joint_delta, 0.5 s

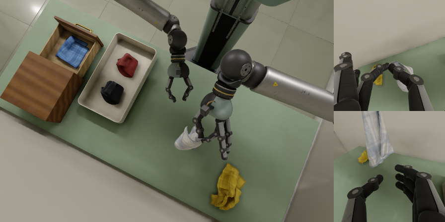R joints 40 43 -114 120 58 -35 123, 449 -36 999, 80 46 -39, 49 -87 0, 27, tips 0 -23 145, 23 21 146, 0 22 147, -23 21 146. L joints 68 35 -96 128 46 -103 111, 571 95 1198, 82 11 -56, -17 -88 -44, 0, tips 0 6 143, 23 -89 140, 0 -6 148, -23 -78 145. Torso joints 909. Base. Camera 622 -5 1783, -12 -6 -99, -46 89 0

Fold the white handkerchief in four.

R453391536455610432404499t500500500i500500500m500501500r500501500 L560452459446460385637501t500478487i500499500m500541468r500500500 B500500500
